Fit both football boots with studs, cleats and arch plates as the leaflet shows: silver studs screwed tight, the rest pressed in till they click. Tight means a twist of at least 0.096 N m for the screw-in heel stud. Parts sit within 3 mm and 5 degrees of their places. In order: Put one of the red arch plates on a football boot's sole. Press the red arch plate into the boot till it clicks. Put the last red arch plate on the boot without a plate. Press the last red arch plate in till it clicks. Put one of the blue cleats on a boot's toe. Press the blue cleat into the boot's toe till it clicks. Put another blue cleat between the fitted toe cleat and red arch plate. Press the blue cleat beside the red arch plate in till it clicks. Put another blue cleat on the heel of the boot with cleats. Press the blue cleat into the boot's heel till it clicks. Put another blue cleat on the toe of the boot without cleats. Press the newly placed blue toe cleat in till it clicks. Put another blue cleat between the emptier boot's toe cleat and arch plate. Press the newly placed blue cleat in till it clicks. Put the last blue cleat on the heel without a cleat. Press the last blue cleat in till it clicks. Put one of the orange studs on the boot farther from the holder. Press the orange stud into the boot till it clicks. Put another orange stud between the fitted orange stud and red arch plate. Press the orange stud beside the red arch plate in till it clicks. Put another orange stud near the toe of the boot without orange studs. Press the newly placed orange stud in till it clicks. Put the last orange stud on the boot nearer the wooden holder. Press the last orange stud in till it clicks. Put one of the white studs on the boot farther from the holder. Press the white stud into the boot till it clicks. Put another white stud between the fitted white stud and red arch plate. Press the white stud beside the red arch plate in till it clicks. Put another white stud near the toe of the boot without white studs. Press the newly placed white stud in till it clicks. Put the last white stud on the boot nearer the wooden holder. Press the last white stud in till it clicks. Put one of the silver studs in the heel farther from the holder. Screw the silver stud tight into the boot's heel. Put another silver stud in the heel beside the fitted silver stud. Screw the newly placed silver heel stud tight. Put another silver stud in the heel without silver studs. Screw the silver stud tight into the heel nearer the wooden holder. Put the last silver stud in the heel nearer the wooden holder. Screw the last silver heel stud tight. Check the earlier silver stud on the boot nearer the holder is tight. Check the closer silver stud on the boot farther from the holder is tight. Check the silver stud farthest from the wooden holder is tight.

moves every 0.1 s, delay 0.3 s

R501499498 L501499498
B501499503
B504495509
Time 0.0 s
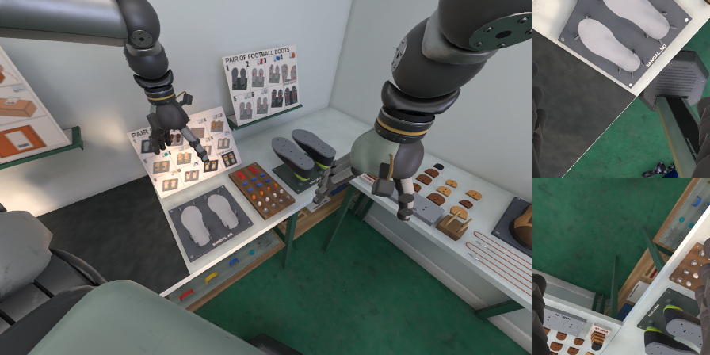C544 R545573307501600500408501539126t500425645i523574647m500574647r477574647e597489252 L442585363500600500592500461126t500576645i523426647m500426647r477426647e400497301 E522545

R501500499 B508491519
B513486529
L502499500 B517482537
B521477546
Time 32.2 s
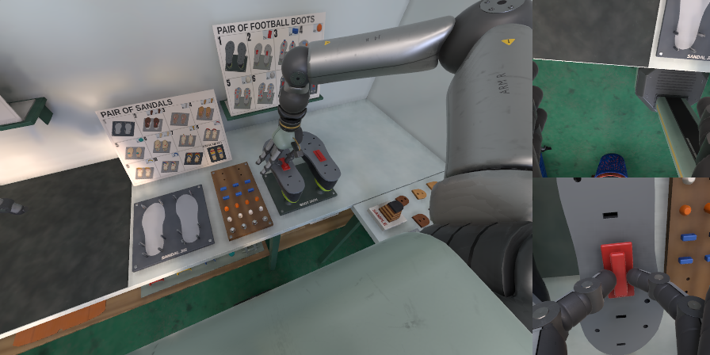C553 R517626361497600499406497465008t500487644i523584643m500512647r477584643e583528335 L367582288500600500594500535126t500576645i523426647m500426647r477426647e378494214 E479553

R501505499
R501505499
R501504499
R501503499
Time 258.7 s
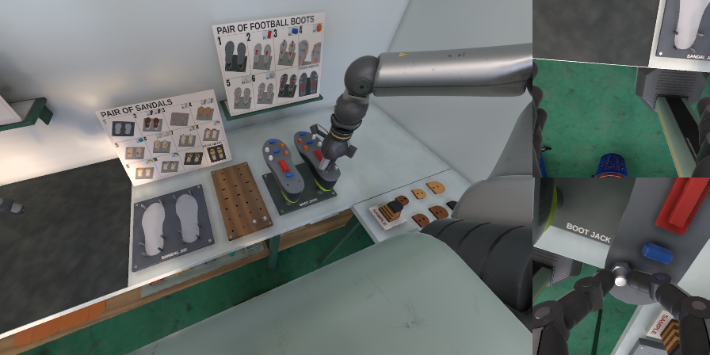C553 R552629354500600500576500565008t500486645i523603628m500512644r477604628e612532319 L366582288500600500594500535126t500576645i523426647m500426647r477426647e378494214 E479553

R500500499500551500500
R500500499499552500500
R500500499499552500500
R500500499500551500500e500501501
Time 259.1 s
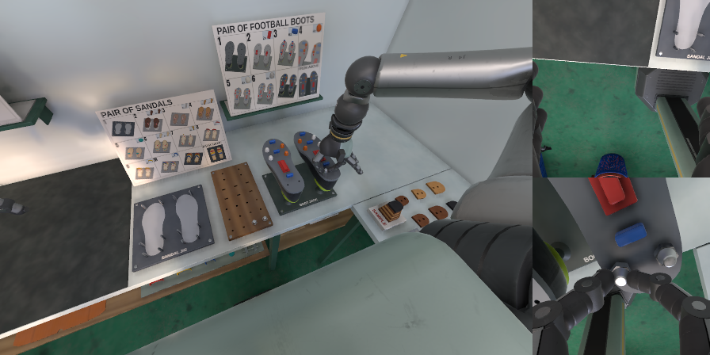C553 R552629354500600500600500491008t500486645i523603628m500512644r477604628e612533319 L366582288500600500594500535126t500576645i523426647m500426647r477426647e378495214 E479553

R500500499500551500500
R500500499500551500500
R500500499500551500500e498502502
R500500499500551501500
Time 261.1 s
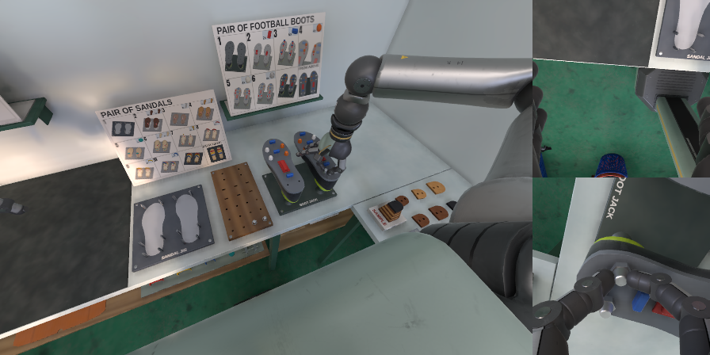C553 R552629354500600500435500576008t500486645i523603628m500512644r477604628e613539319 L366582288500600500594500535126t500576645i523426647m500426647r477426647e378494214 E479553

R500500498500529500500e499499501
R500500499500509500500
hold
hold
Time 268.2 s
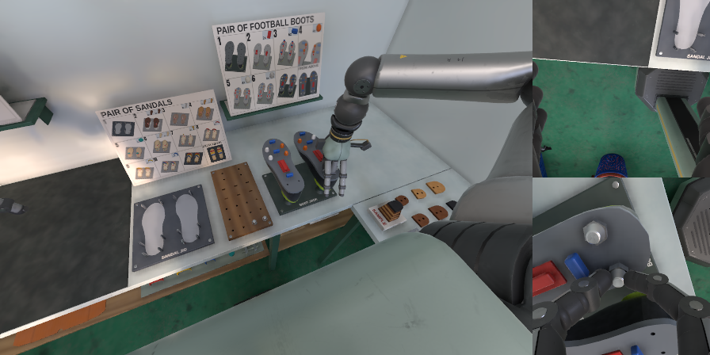C553 R552629354500600500491500400008t500483645i523603628m500509643r477604628e613536319 L366582288500600500594500535126t500576645i523426647m500426647r477426647e378494214 E479553

R501500501500551501500
R501500500500551500500e500501501
R502500500500551500500t500502500
R502500500499550500500t500503500
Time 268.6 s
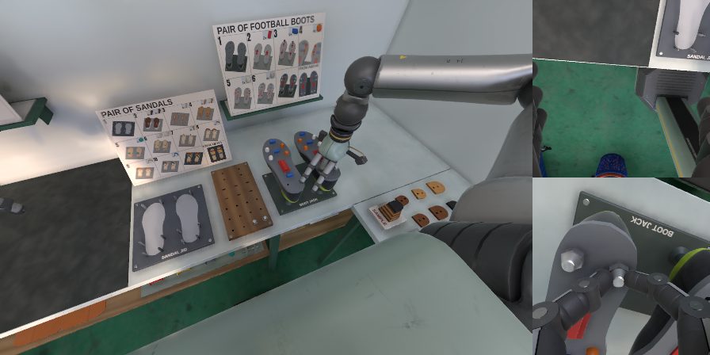C553 R552629354500600500423500436008t500484645i523603628m500509643r477604628e613537319 L366582288500600500594500535126t500576645i523426647m500426647r477426647e378494214 E479553

R502500499499551500500t500505500e500501501
R502500499500552500500t500506499
R502500499500552500500t500508498
R502500498500551501500t500509497e500502500
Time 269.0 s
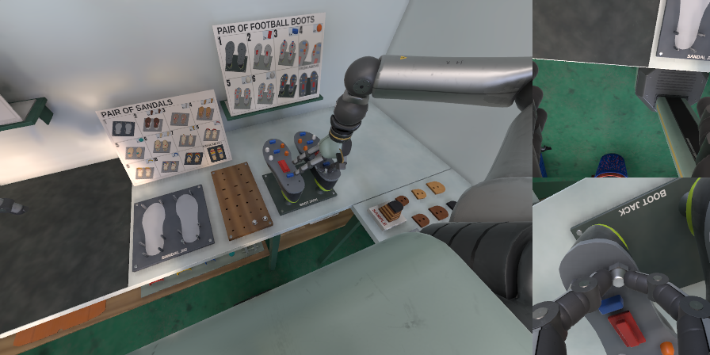C553 R552629354500600500400500507008t500483645i523603628m500509643r477604628e613538319 L366582288500600500594500535126t500576645i523426647m500426647r477426647e378494214 E479553

R502500498500551501500
R502501498499552500500
R501501498499552500500e498500502
R501500498500548500500
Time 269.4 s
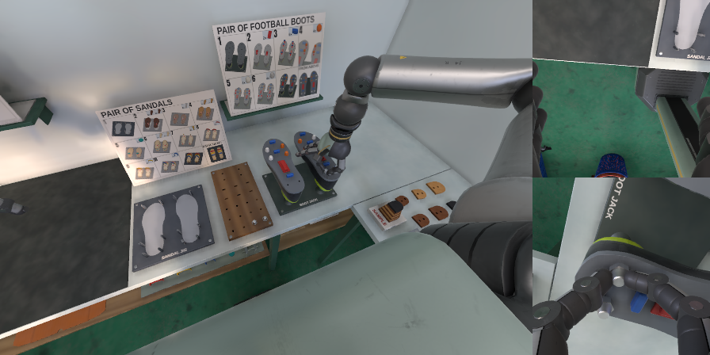C553 R552629354500600500428500569007t500484646i523603628m500509643r477604628e613539319 L366582288500600500594500535126t500576645i523426647m500426647r477426647e378494214 E479553

R501500497500530500500
hold
R501500498500501500500
hold
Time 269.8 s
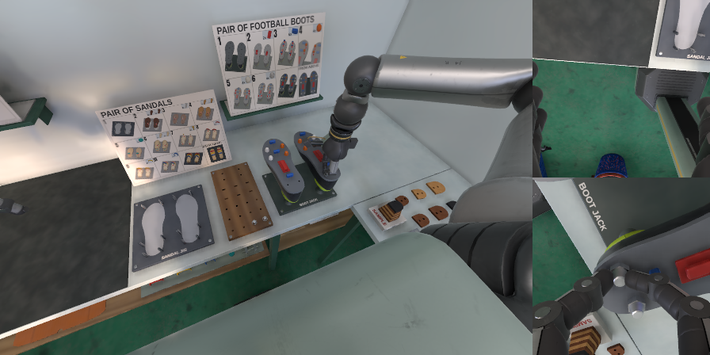C553 R552629354500600500506500600007t500485646i523603628m500510644r477604628e613539319 L366582288500600500594500535126t500576645i523426647m500426647r477426647e378494214 E479553

Rt500500499m500490495
Rt500500499m500496499
Rt500499500m500501500
R500498497
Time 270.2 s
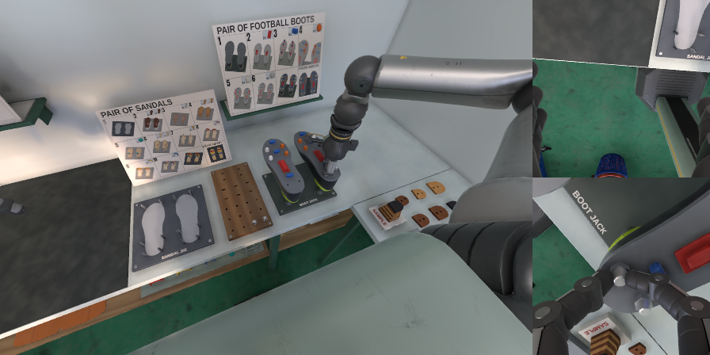C553 R552629354500600500515500599008t500484646i523603628m500510644r477604628e613539319 L366582288500600500594500535126t500576645i523426647m500426647r477426647e378494214 E479553

R500496497500496500500m500501500e499493500
R501496499500478500500t500499500e498490500
R500497499500459500500t500497500m500502500e497492501
R500499499500452500500t500493500m500506501
R500500499501450500500t500494499m500508501r500499501
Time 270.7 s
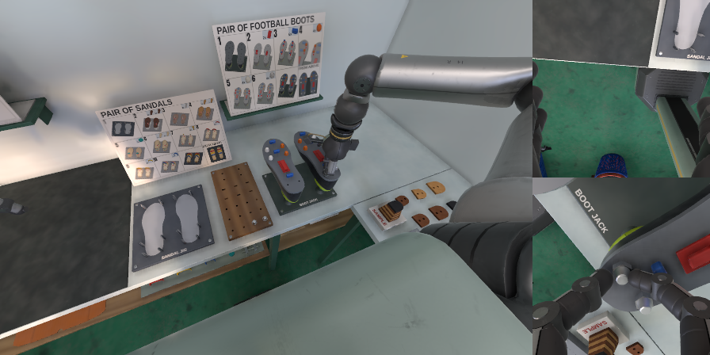C553 R552628354500600500508500600012t500484646i523603628m500513644r477604628e613538319 L366582288500600500594500535126t500576645i523426647m500426647r477426647e378494214 E479553

R501500499501450500500t500496499m500506501
R501499499500449500500m500503501e498496501
R500499499500450500500m500500501
R500499500501449500500m500500501
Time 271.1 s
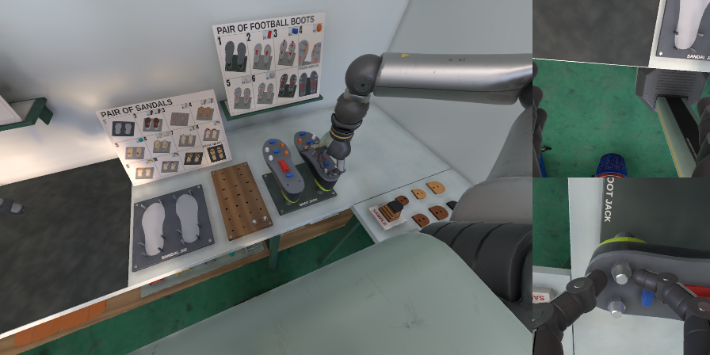C553 R552628354500600500438500579022t500479645i523603628m500519645r477603628e613537319 L366582288500600500594500535126t500576645i523426647m500426647r477426647e378494214 E479553

R500499500501449500500e497496501
R500499499501451499500
R500499499501450499500t500501500
R501499499500449500500
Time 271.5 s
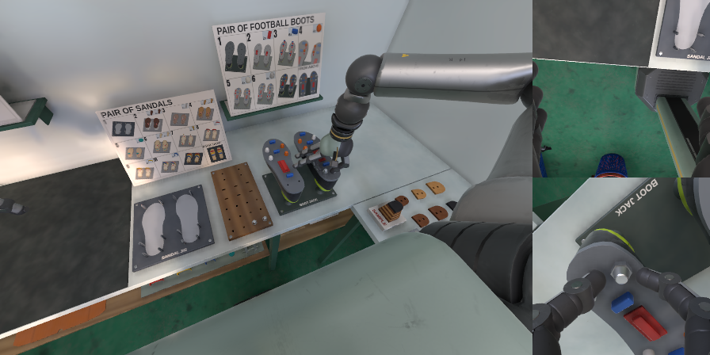C553 R552628354500600500401500514025t500478645i523603628m500520646r477603629e613536318 L366582288500600500594500535126t500576645i523426647m500426647r477426647e378495214 E479553

R501500499500449500500e498496501
R500500499501450500500
R500499499501449500500
R500499499500449499500
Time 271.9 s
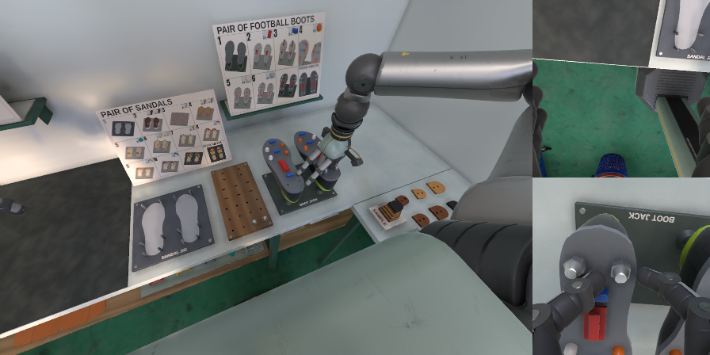C553 R552628354500600500419500441024t500478645i523603628m500520646r477603629e613535318 L366582288500600500594500535126t500576645i523426647m500426647r477426647e378494214 E479553

R500499499500450499500
R500499499501450500500
R500500499501449500500
R500500499500450500500e498495501
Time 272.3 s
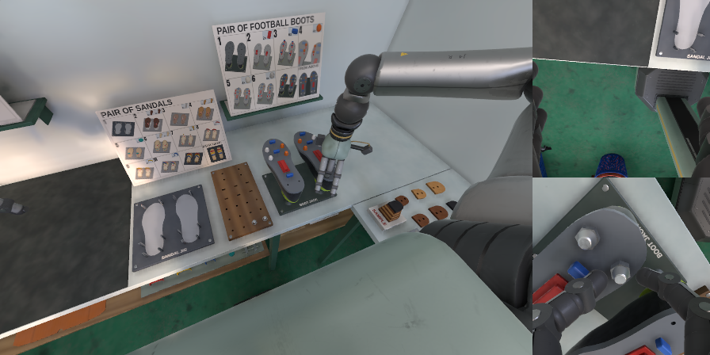C553 R552628354500600500484500401023t500479644i523603628m500520646r477603629e612534319 L366582288500600500594500535126t500576645i523426647m500426647r477426647e378495214 E479553

R500499499500450500500
R500499499501450500500
R501499499501450500500e497497501
R501499499500449500500
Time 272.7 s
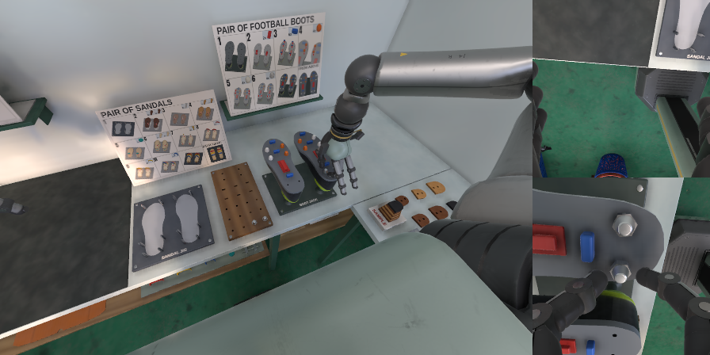C553 R552628354500600500557500418023t500479645i523603628m500520646r477603629e612533319 L366582288500600500594500535126t500576645i523426647m500426647r477426647e378495214 E479553

R500499499500449500500
R500500499501451500500e497496501
R500502499501463500500
R500503499501476500500
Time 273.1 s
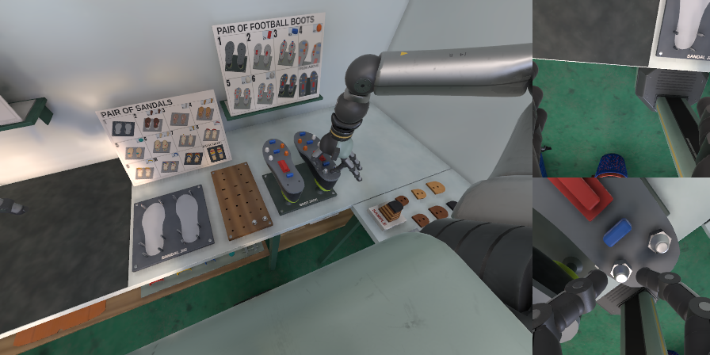C553 R552628354500600499598500481023t500479645i523603628m500520646r477603629e612532319 L366582288500600500594500535126t500576645i523426647m500426647r477426647e378495214 E479553

R501502499500488500500
hold
hold
hold
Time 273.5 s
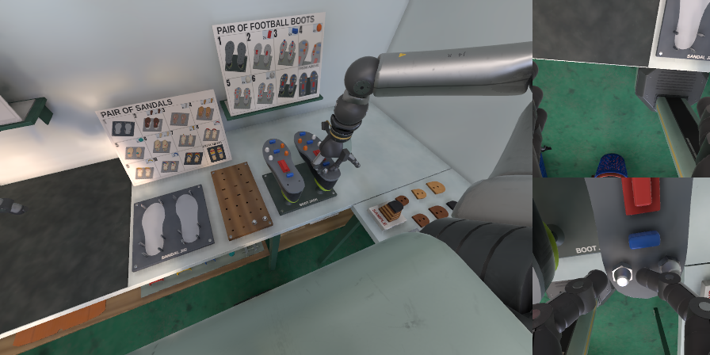C553 R552629354500600500596500528023t500479645i523603628m500520646r477603629e612531319 L366582288500600500594500535126t500576645i523426647m500426647r477426647e378494214 E479553

Rt500506500m500488497r500501499
Rm500486495
Rm500486495
Rm500486494
Rm500486493
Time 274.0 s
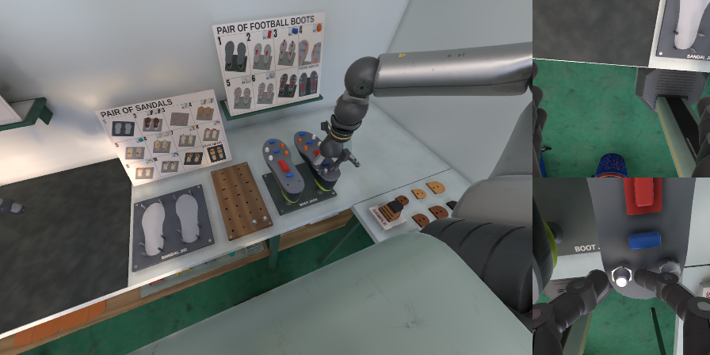C553 R552629354500600500595500531017t500481645i523603628m500515645r477603629e611531319 L366582288500600500594500535126t500576645i523426647m500426647r477426647e378494214 E479553

Rt500503500m500486493
Rt500505500
Rt500506500
Rt500508499
Rt500508498
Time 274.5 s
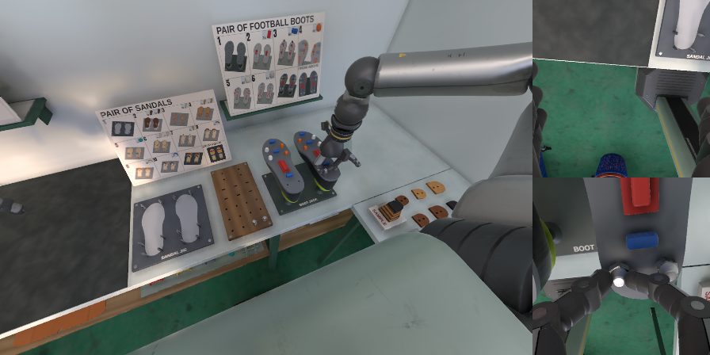C553 R553629354500600500595500531008t500484645i523603628m500510643r477604628e611531319 L366582288500600500594500535126t500576645i523426647m500426647r477426647e378494214 E479553

Rt500508497
hold
R499500499500503500500
R499500499500522500500
R500500499500542500500
R500500499500551500500e498501502
R500500499500552500500
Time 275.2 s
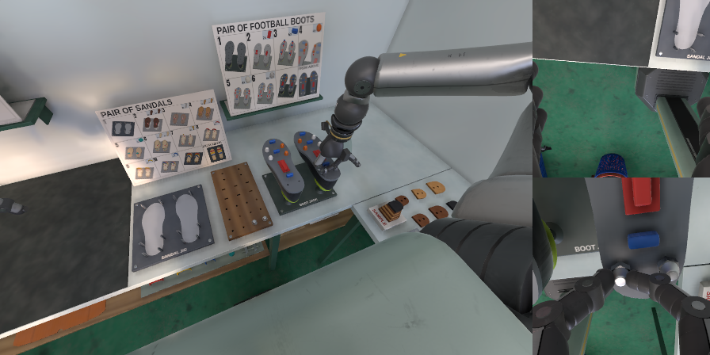C553 R552629354500600500596500529007t500486646i523603628m500511643r477604628e611531319 L366582288500600500594500535126t500576645i523426647m500426647r477426647e378494214 E479553

R500500499500553500500
R500500499499552500500
R500500499499552500500e498501502
R500500499500551500500
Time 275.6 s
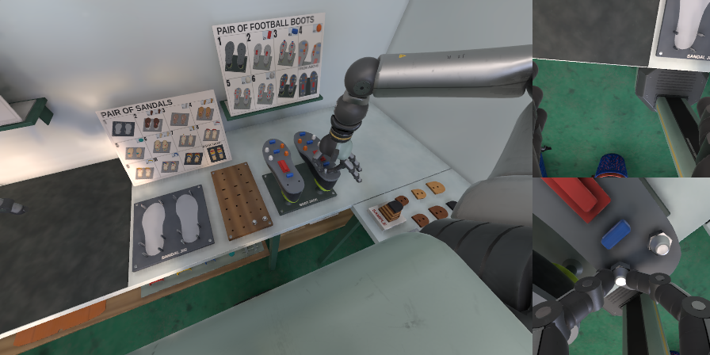C553 R552629354500600500592500460007t500486646i523603628m500511643r477604628e612533319 L366582288500600500594500535126t500576645i523426647m500426647r477426647e378495214 E479553

R500500499500552500500
R500500499500551500500e500500501
R501500499499552500500
R501500499499552501500
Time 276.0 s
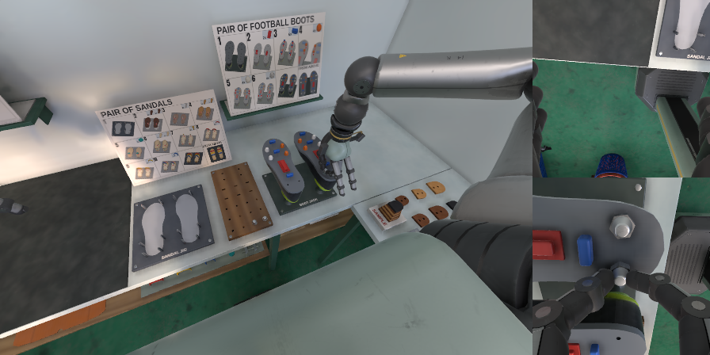C553 R552629354500600500536500407007t500486646i523603628m500511643r477604628e612534319 L366582288500600500594500535126t500576645i523426647m500426647r477426647e378494214 E479553

R501500499500552501500
R501500499500551500500e498501502
R501500499499552500500
R501500499499552500500
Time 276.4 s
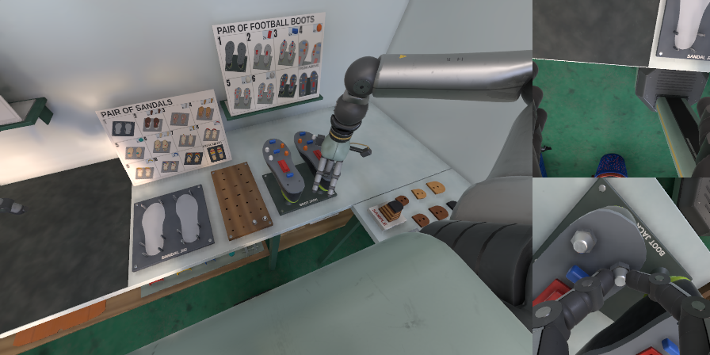C553 R552629354500600500468500405007t500486646i523603628m500511643r477604628e613535319 L366582288500600500594500535126t500576645i523426647m500426647r477426647e378494214 E479553

R501500499499551500500e500501501
R501500499500551501500
R501500498500552501500
R501500498499552501500e499500501
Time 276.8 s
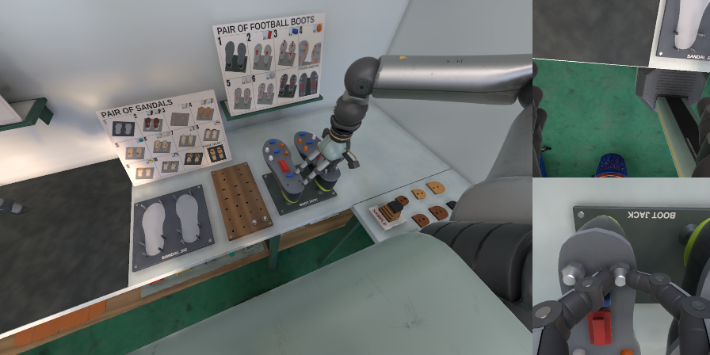C553 R552629354500600500406500465007t500486646i523603628m500511643r477604628e613537319 L366582288500600500594500535126t500576645i523426647m500426647r477426647e378495214 E479553

R501500499499553500500
R500500498500551500500
R500500498500551500500
R501500498500552501500e498502501
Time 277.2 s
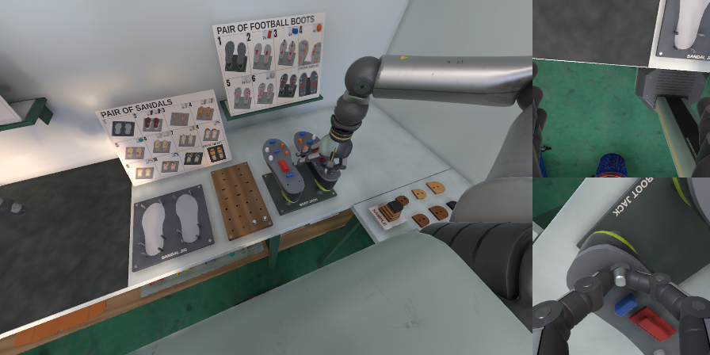C553 R552629354500600500410500543007t500486646i523603628m500511643r477604628e613537319 L366582288500600500594500535126t500576645i523426647m500426647r477426647e378494214 E479553

R501500498500552501500
R500500498500548501500
R500500498500529500500
R500500498500510500500
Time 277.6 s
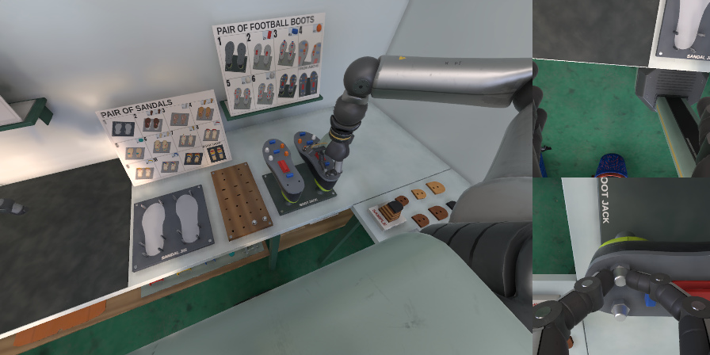C553 R552629354500600500466500594007t500486646i523603628m500511643r477604628e613538319 L366582288500600500594500535126t500576645i523426647m500426647r477426647e378495214 E479553

hold
hold
Rt500500499m500493497
Rt500499500m500499500
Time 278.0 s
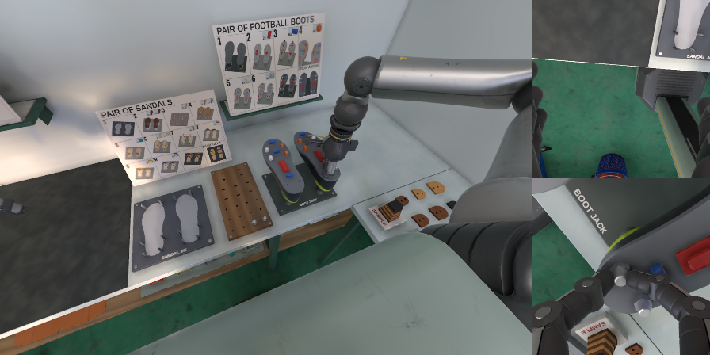C553 R552629354500600500513500599008t500486646i523603628m500511643r477604628e613539319 L366582288500600500594500535126t500576645i523426647m500426647r477426647e378495214 E479553

Rm500501500
hold
Rt500499500m500501500
Rt500498500
Rt500497500m500502500
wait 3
R500496499500495500500t500497500m500502501
R499491499500488500500m500502502r500499501e497493501
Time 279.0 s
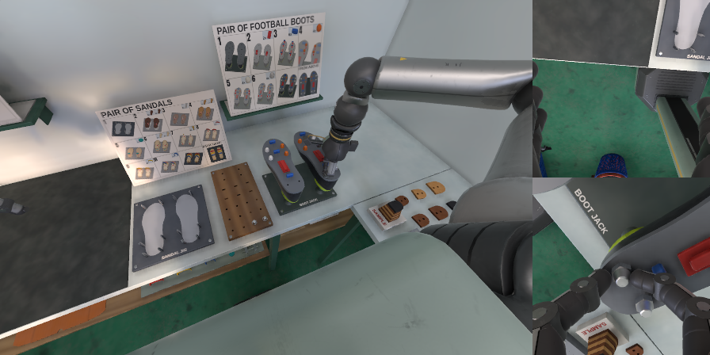C553 R552629354500600500512500599015t500482646i523603628m500515644r477604628e613539319 L366582288500600500594500535126t500576645i523426647m500426647r477426647e378495214 E479553

R495486497500483500500t500498499m500502502e496486501
R489482493500481500500e492483503
R481483489500481500500e487484507
R473487485500481500500e483486511
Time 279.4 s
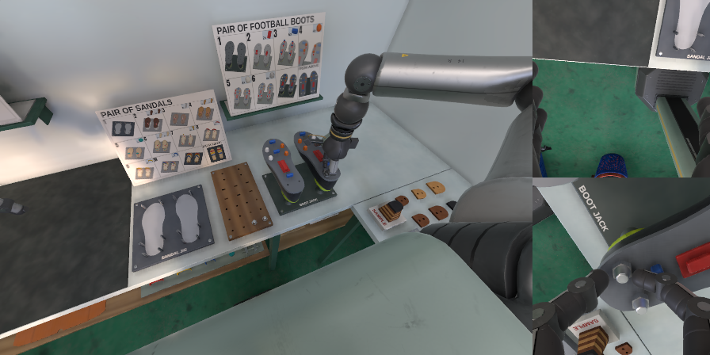C553 R552628354500600500503500600019t500480646i523603628m500517645r477604628e613538319 L366582288500600500594500535126t500576645i523426647m500426647r477426647e378494214 E479553

R468492482500481500500e479488514
R467497481500481500500e476490515
R467499481500481500500e474491515
R466499481500481500500e472492516
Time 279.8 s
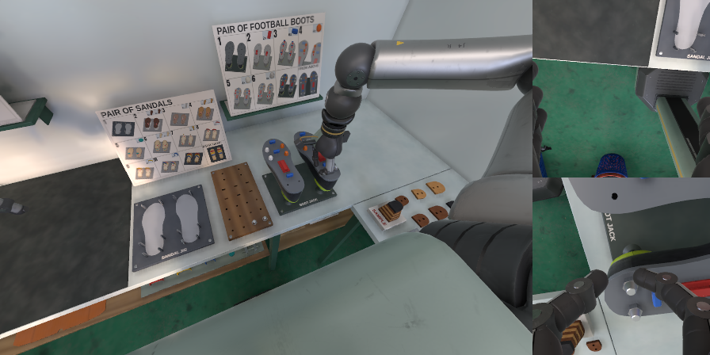C553 R544621350500600500474500597020t500480645i523603628m500518646r477603629e609531321 L366582288500600500594500535126t500576645i523426647m500426647r477426647e378494214 E479553

R467499481500481500500m500501500e470492515
R467500481500481501500e469491513
R466499481500482501500
R467499481500482500500
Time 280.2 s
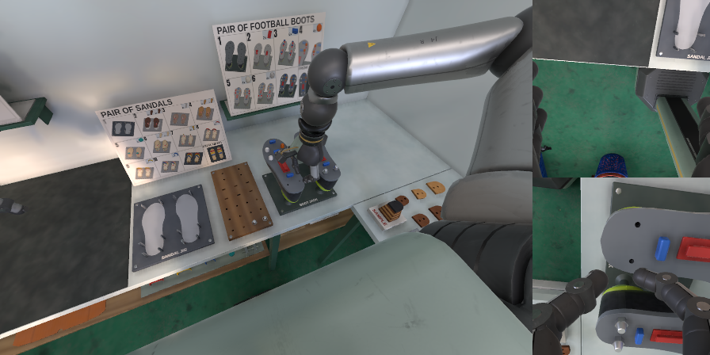C553 R529620342501600500447500585021t500480645i523603628m500518646r477603629e597527328 L366582288500600500594500535126t500576645i523426647m500426647r477426647e378494214 E479553

R467502481500481500500
R467504481499481501500
R469509482499481501500
R471515483500481500500e462504509
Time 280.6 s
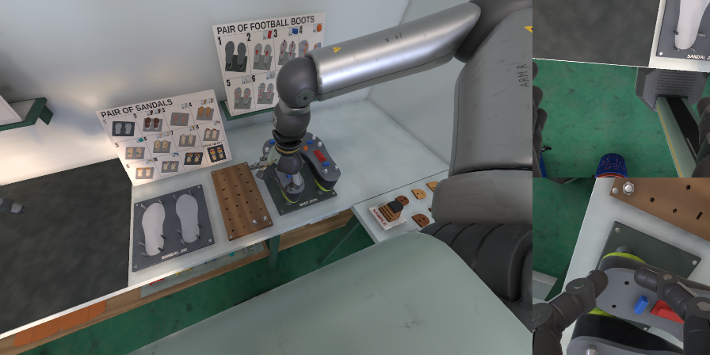C553 R512620333501600501423500564021t500480645i523603628m500519646r477603629e583523334 L366582288500600500594500535126t500576645i523426647m500426647r477426647e378494214 E479553

R474520486501481500500e464507508
R479526488500482501500e468512506
R486531491500482501500e475518506
R491534494500481501500e482527507
